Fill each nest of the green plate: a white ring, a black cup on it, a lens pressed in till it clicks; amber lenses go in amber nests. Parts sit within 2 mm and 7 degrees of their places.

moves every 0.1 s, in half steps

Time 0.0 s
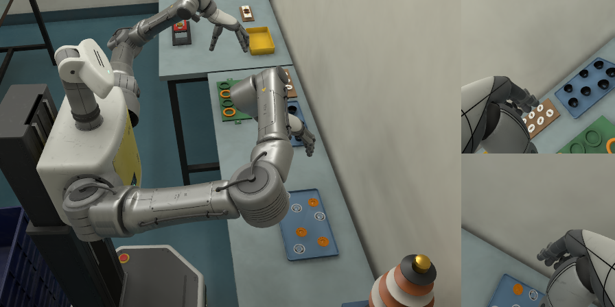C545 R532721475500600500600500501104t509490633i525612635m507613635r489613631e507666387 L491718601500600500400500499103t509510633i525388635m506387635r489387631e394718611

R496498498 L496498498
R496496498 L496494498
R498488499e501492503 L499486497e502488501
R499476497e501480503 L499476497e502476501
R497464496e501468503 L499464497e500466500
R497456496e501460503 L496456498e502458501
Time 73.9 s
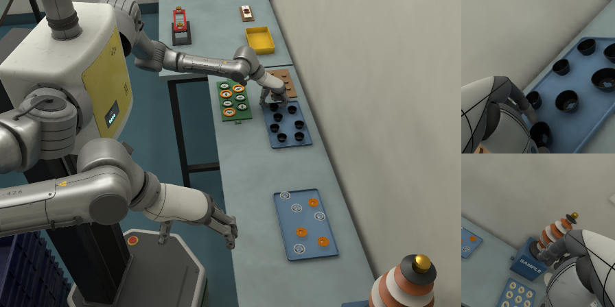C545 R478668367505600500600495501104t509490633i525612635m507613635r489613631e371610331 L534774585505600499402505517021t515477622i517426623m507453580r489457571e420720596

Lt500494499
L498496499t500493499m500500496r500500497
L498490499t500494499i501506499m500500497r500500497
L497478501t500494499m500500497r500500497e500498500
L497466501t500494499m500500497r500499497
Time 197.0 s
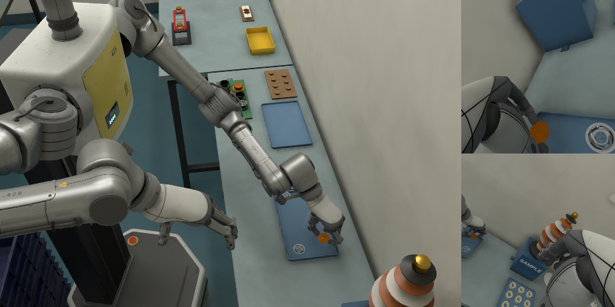C545 R478668366505600500600495501104t509490633i525612635m507613635r489613631e371610331 L558771431504600497425505566016t516472622i517426624m507453575r489455566e483719520

L499490502t500496499i500504498m500500498r500500499
L497480505i501505498
L492472519500498500500m500499498r500499498
L486468534t500495499e502502535
L479468552500496500500m500500499e496508554
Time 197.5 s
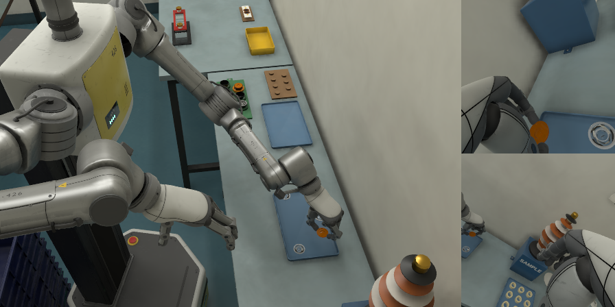C545 R478668366505600500600495501104t509490633i525612635m507613635r489613631e371610331 L556766434504600497425505565016t516472622i518427623m507452572r489455564e483719524

L472472569500494500500
L464478587500492500500
L458480598499490502500
L457482604501490503500
L456486606502488501500
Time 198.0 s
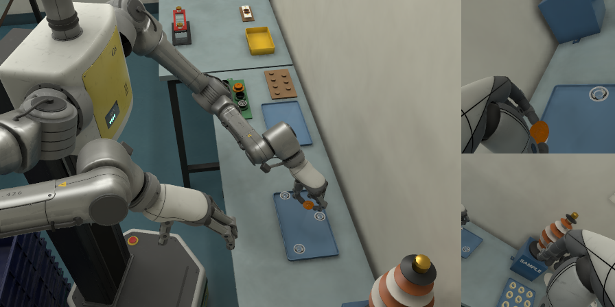C545 R478668366505600500600495501104t509490633i525612635m507613635r489613631e371610331 L548760456505600496420506560015t516472622i518427623m507453572r489455564e475725545

L457490609502488501500
L454492609499486502500
L456494610499486502500
L454496609502486501500e444500583
L457496609502484501500e443494580
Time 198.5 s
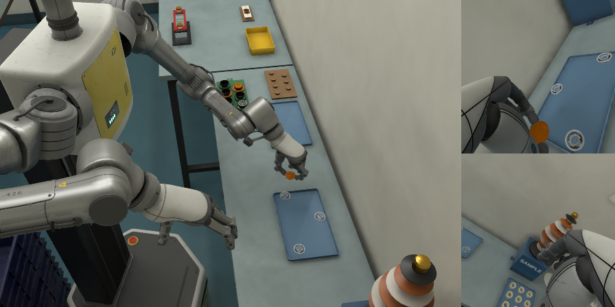C545 R478668366505600500600495501104t509490633i525612635m507613635r489613631e371610331 L537758483505600497413506550015t516472622i518427623m507453572r489455564e460727567

L457496609502484501500
L457498609502484501500
L455498608502484501500
L455500608499484502500
L454500609499484502500
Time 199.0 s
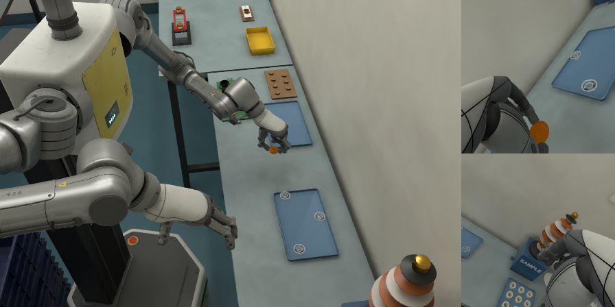C545 R478668366505600500600495501104t509490633i525612635m507613635r489613631e371610331 L526758511505600498407506537015t516472622i518427623m507453572r489455564e441724586

L454500609502484501500
L455500608502484501500
L458502607500482500500
L456502606500482500500
L456500606502484501500
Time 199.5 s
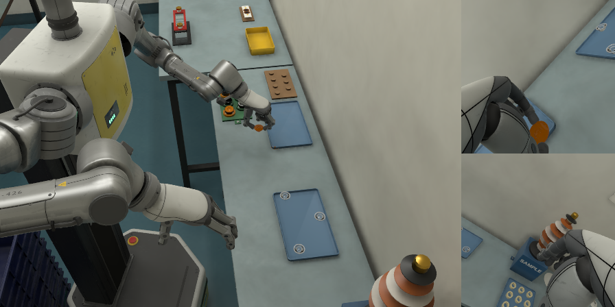C545 R478668367505600500600495501104t509490633i525612635m507613635r489613631e371610331 L515758539505600498403505522015t516472622i518427623m507453572r489455564e419715601

L455500608503484499500e422444547
L455502608501484498500e421442541
L455504608500486500500e421444532
L456504606502486501500e425446525
L456504606502486501500
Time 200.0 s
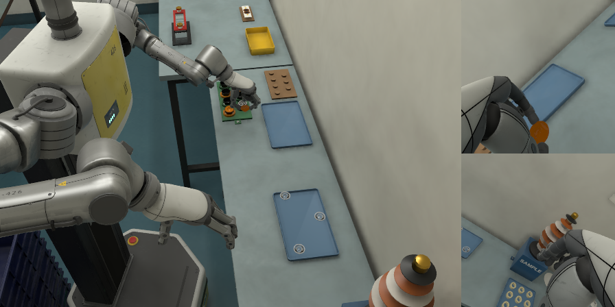C545 R478668367505600500600495501104t509490633i525612635m507613635r489613631e371610331 L504758567505600499401505509015t516472622i518427623m507453572r489455564e399701611

L456504606500486500500
L456506606500488500500
L456508601503488499500
L458510598503490499500
L461510588500492500500
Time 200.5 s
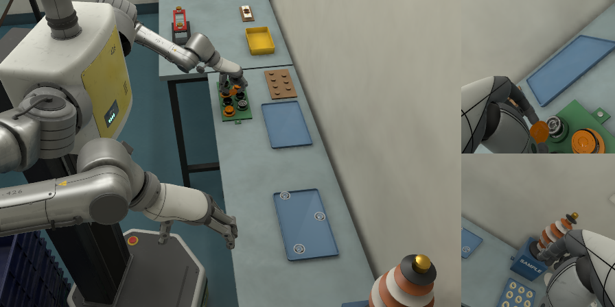C545 R478668367505600500600495501104t509490633i525612635m507613635r489613631e371610331 L493760594505600500400505499015t516472622i518427623m507453572r489455564e383687615

L466512579500492500500
L474518565
L479522552503496499500
L487528532
L493534512502498501500
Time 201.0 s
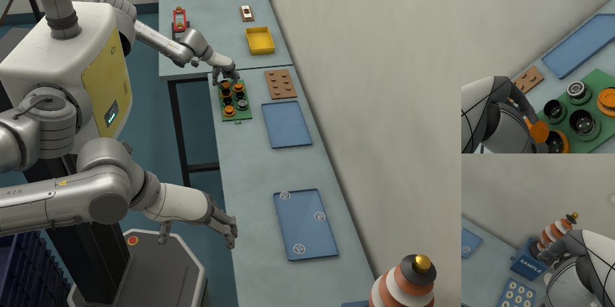C545 R478668367505600500600495501104t509490633i525612635m507613635r489613631e371610331 L487765609506600500400506494015t516472622i518427623m507453572r489455564e379682615

L498528499
L499518497
L498508499
hold
hold
hold
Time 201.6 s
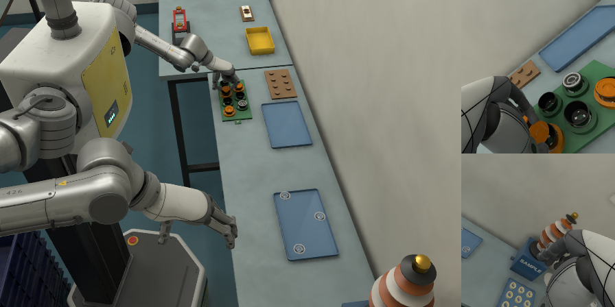C545 R478668367505600500600495501104t509490633i525612635m507613635r489613631e371610331 L487770609505600501400505494015t516472622i518427623m507453572r489455564e379686614

hold
L499500497
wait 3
Lt500498500i500502500
L498498499t500501500i500501500
Li500499500
hold
Lt500501500i500499500
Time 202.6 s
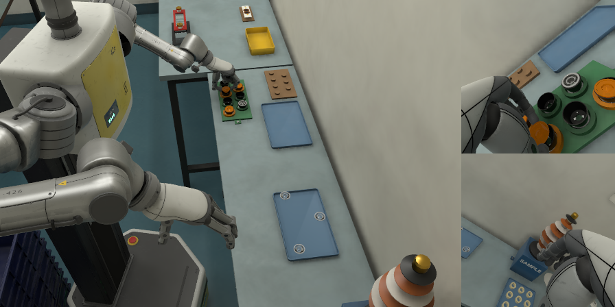C545 R478668367505600500600495501104t509490633i525612635m507613635r489613631e371610331 L487770609505600501400505494017t516473622i518426624m507453572r489455564e379686613

Li500499500
Lt499505500i499495500
Lm500500504r500501504
Lm500500506r500501505
Lt500501500m500500506r500501505
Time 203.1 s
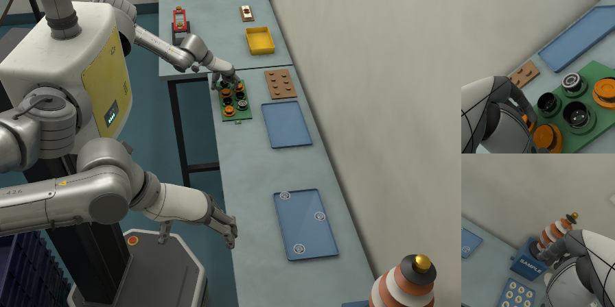C545 R478668367505600500600495501104t509490633i525612635m507613635r489613631e371610331 L487770609505600501400505494024t515478622i517421624m507453575r489455567e379686613

Lm500500504r500501504
Lm500500503
L500494500
L500484500r500500501
L501474494
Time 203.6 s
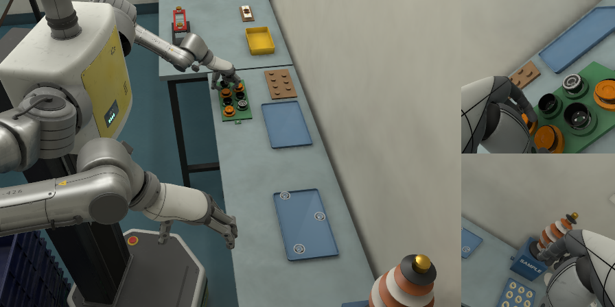C545 R478668367505600500600495501104t509490633i525612635m507613635r489613631e371610331 L487769609505600501400505494024t515478622i517421624m507453580r489456571e379685614

L506466481500502500500
L516464461500506500500
L530468437498510499500
L539476416500512500500
L542482405500514500500
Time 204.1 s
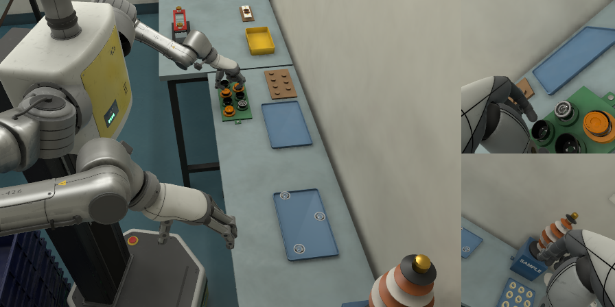C545 R478668367505600500600495501104t509490633i525612635m507613635r489613631e371610331 L492761597505600500400505500024t515478622i517421624m507453580r489456571e383686615

L546486398500516500500e559534505
L547488396498518499500
L549490397498520499500
L547492396500522500500
L546494398500522500500
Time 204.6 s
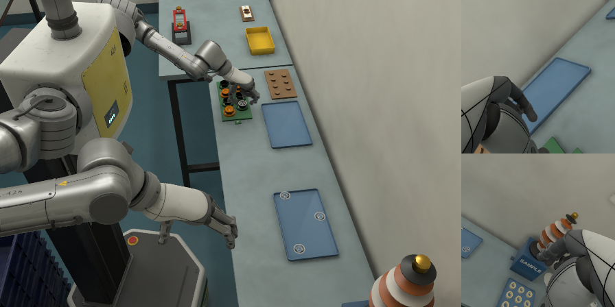C545 R478668367505600500600495501104t509490633i525612635m507613635r489613631e371610331 L505759570505600500401505516024t515478622i517421624m507453580r489456571e401696615

L546494398497522501500
L546494398497524501500
L546494398498524499500
L546496398498524499500
L547498396498524499500
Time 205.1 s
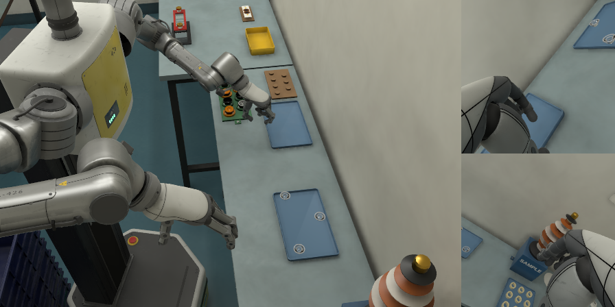C545 R478668367505600500600495501104t509490633i525612635m507613635r489613631e371610331 L517758543505600499407505536024t515478622i517421624m507453580r489456571e424706609

L547498396500526500500
L546498398498526499500
L546496398498526499500
L545498397497524501500
L545500397497524501500
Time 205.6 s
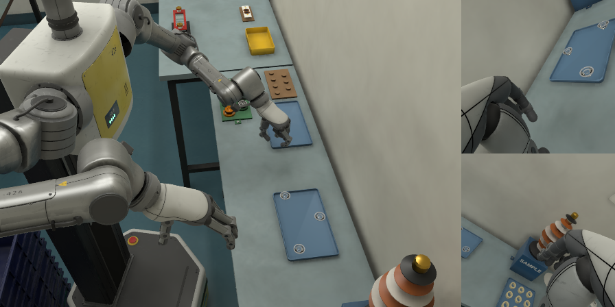C545 R478668367505600500600495501104t509490633i525612635m507613635r489613631e371610331 L530758515504600498418505556024t515478622i517421624m507453580r489456571e448713596

L546500398498524499500
L548500399498524499500
L548502399498522499500
L546504398498520499500
L546504398498520499500
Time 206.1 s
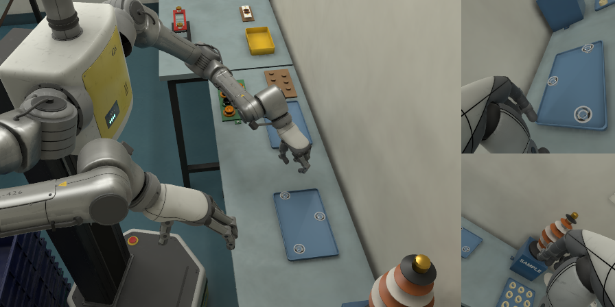C545 R478668366505600500600495501104t509490633i525612635m507613635r489613631e371610331 L542759488503600496431505572024t515478622i517421624m507453580r489456571e470715578

L546506398498520499500
L545508399498518499500
L544512406499514497500
L541516411499512497500
L534522425498510499500
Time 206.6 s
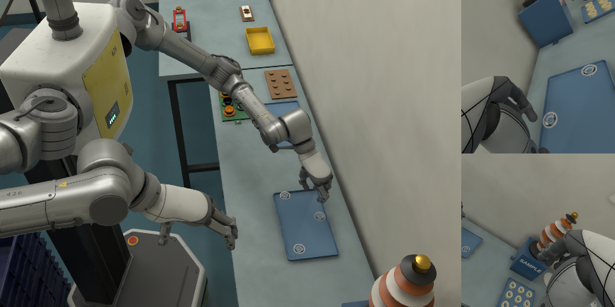C545 R478668366505600500600495501104t509490633i525612635m507613635r489613631e371610331 L554763462503600496443505582024t515478622i517421624m507453580r489456571e486713555

L526524444498508499500
L516526466
L509524484498502499500
L501518498
hold
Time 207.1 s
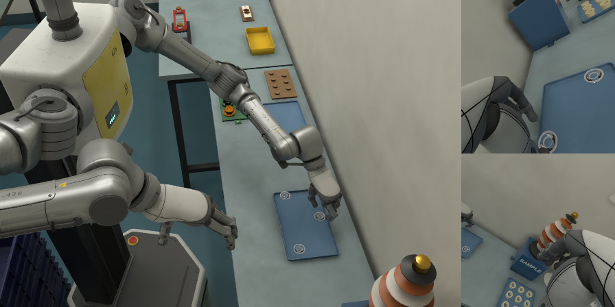C545 R478668366505600500600495501104t509490633i525612635m507613635r489613631e371610331 L558769453502600496447505584024t515478622i517421624m507453580r489456571e490712545

hold
L499498502
hold
L499504502
L500512504
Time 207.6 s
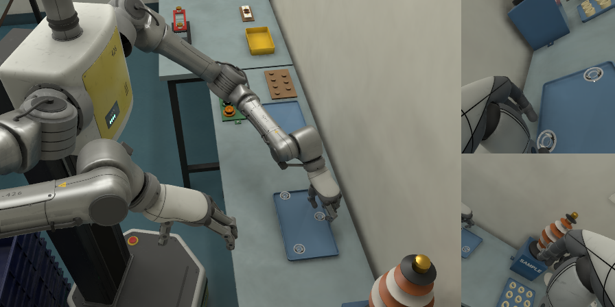C545 R478668366505600500600495501104t509490633i525612635m507613635r489613631e371610331 L559770453503600495447505584024t515478622i517421624m507453580r489456571e489713545

L500522504
L500526504
L498524504
L499516502
L499508502
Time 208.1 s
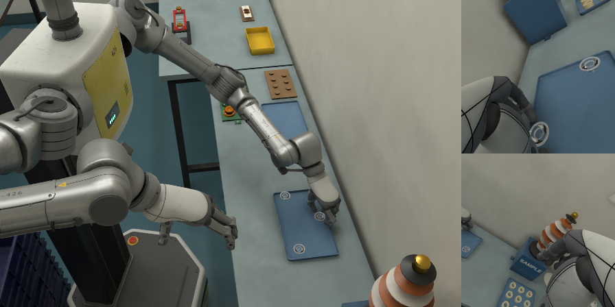C545 R478668366505600500600495501104t509490633i525612635m507613635r489613631e371610331 L559776453503600496446505584024t515478622i517421624m507453580r489456571e488714543

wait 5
L498496504
hold
hold
hold
Lt501497500i501504500
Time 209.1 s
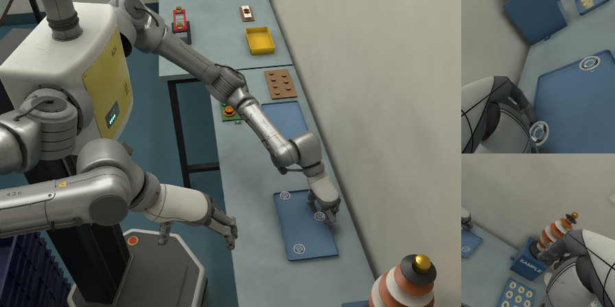C545 R478668366505600500600495501104t509490633i525612635m507613635r489613631e371610331 L559776453503600495447505584024t515478622i517421624m507453580r489456571e488714543

Lt501495500i501505500
Li501505500
Lt501495500i501505500
Lt501495500i500505500
Lt500499500i500501500
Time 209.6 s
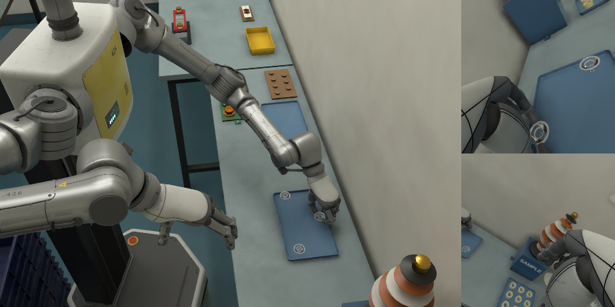C545 R478668366505600500600495501104t509490633i525612635m507613635r489613631e371610331 L559776453503600495447505584016t516472623i518427624m507453580r489456571e488714543

Lt500498499i500503498m500500498r500500498
Lm500500497r500500497
L499496502t500496499i500504499m500500496r500500497
L499490502m500500497r500500497
L498482504m500500497r500499497
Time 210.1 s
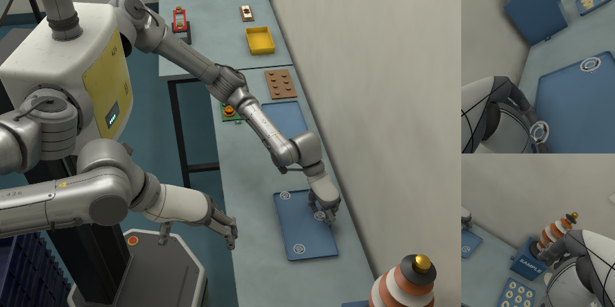C545 R478668366505600500600495501104t509490633i525612635m507613635r489613631e371610331 L559774453503600495447505584016t516472622i517427624m507453576r489456567e488714543

L496474503
L496476503
L499486502
hold
hold
hold
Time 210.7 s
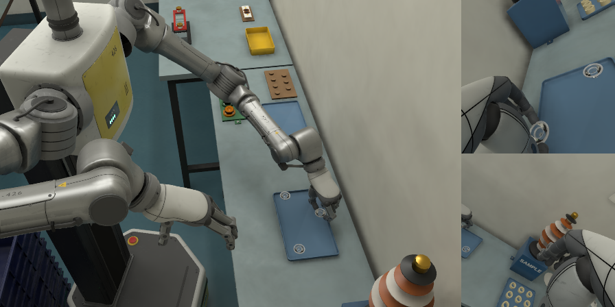C545 R478668366505600500600495501104t509490633i525612635m507613635r489613631e371610331 L559771453503600495447505584016t516472622i517427624m507453574r489455566e489713544

L498490504t500496499i501505498m500500499r500500499
L496480507t500495499m500500498
L492470519500498500500t500495499r500500498
L486466531500496500500t500495499
L479466552500492500500t500495499m500500499
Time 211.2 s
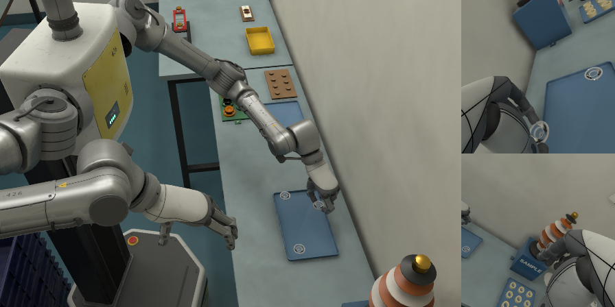C545 R478668366505600500600495501104t509490633i525612635m507613635r489613631e371610331 L557765458503600496445505583015t516472622i518427623m507453573r489455564e488713549

L471468571500490500500
L464474592500488500500
L460478603500486500500
L457484609499484502500e448496592
L454488609501482503500e444494590
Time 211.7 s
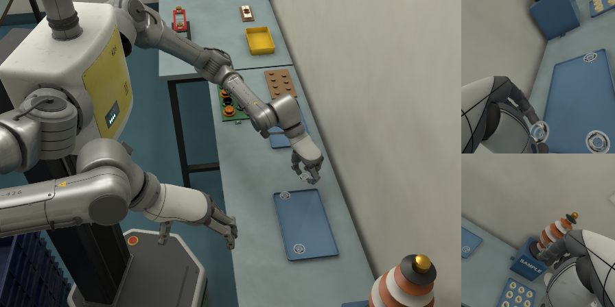C545 R478668367505600500600495501104t509490633i525612635m507613635r489613631e371610331 L548759482504600496435506576015t516472622i518427623m507453572r489455564e477714571

L456490610501482503500
L456494610500480500500
L455494612500478500500
L455496612502478501500
L455498612501478503500
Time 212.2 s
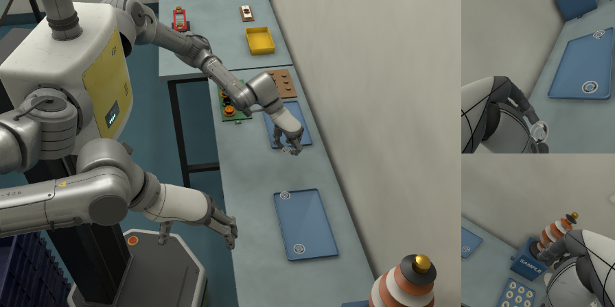C545 R478668367505600500600495501104t509490633i525612635m507613635r489613631e371610331 L537758511505600497422506562015t516472622i518427623m507453572r489455564e458712592

L455500612499478502500
L456500610500476500500
L456500610502476501500
L457500609502476501500
L455500608500478500500
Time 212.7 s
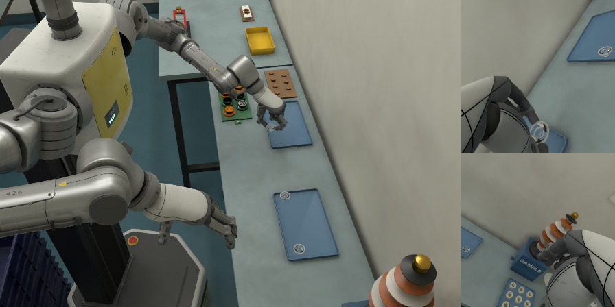C545 R478668367505600500600495501104t509490633i525612635m507613635r489613631e371610331 L526758539505600497411505544015t516472622i518427623m507453572r489455564e436705608

L454502609500478500500
L456502610502478501500
L456504610502478501500
L456504610502478501500
L454504609501480498500t500495499
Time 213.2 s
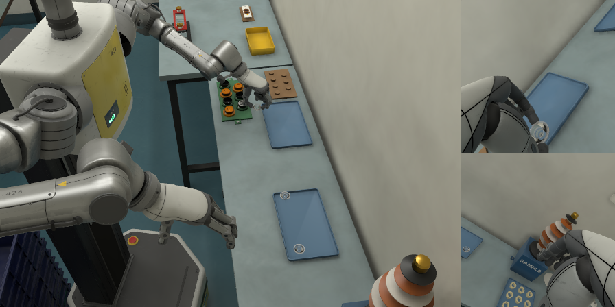C545 R478668367505600500600495501104t509490633i525612635m507613635r489613631e371610331 L515758568505600498404505526015t516472622i518427623m507453572r489455564e414694617

L455506608501482498500t500495499
L456508606502482501500t500495499
L458510602502484501500t500495499
L463510594502486501500t500495499
L467514582500488500500t500495499
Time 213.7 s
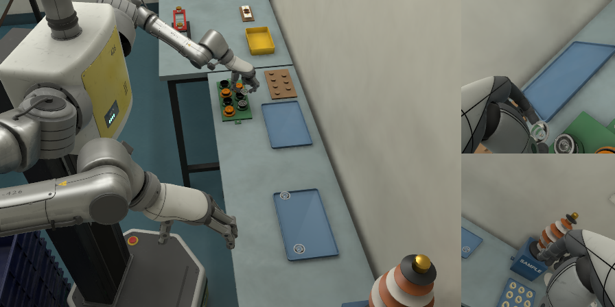C545 R478668367505600500600495501104t509490633i525612635m507613635r489613631e371610331 L505761594505600499401505512015t516472622i518427623m507453572r489455564e398683621

L472518569500492500500t500495499
L477524556503494499500t500495499
L486530531503496499500t500495499i501504499
L493534510t500495499
L497528501t499495499
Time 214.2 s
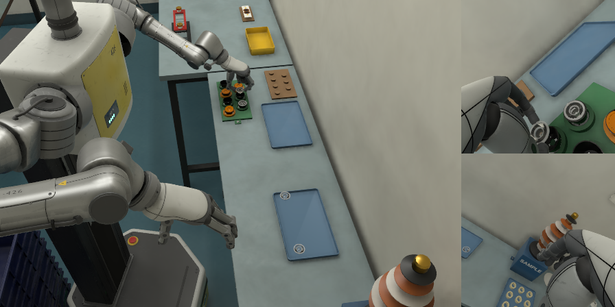C545 R478668367505600500600495501104t509490633i525612635m507613635r489613631e371610331 L501768604505600499400505508015t516472622i518427624m507453572r489455564e394683620

L498518499t499495499
L500508500t499496499
Lt499496499
Lt499495499
Lt499495499
Lt499495499
Lt499496499
L498498499t499496499
L496498498t499495499
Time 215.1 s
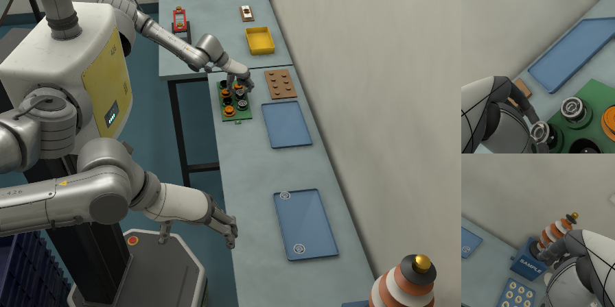C545 R478668367505600500600495501104t509490633i525612635m507613635r489613631e371610331 L501770604505600500401505509015t516472622i518427624m507453572r489455564e394685619

Lt499495499
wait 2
L500500500
hold
L500500500
hold
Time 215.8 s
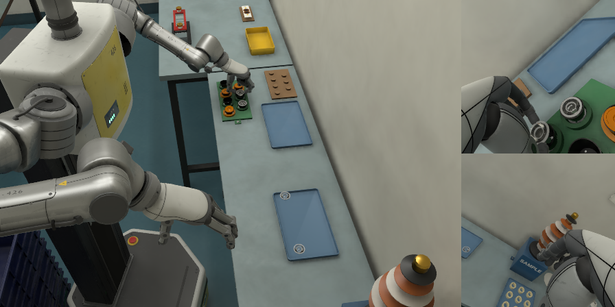C545 R478668367505600500600495501104t509490633i525612635m507613635r489613631e371610331 L501770603505600500401505509015t516472622i518427624m507453572r489455564e394686619

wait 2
Lt500498500i500502500
Lt500499500i500501500
Lt500501500i500499500
hold
Lt500501500i500499500
Lt500502500i500499500
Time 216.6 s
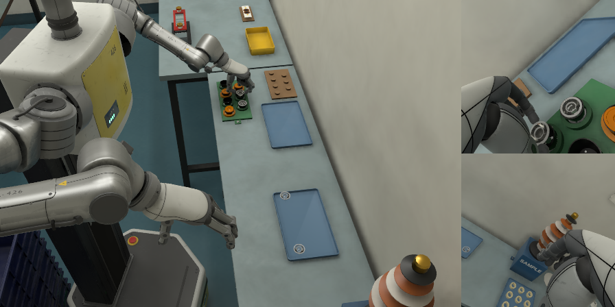C545 R478668367505600500600495501104t509490633i525612635m507613635r489613631e371610331 L501770603505600500401505509018t516473622i518426624m507453572r489455564e394686619

Lt499505500i499495500
Lm500500504r500501504
Lm500500506r500501505
Lt500501500m500500506r500501506
Lm500500504
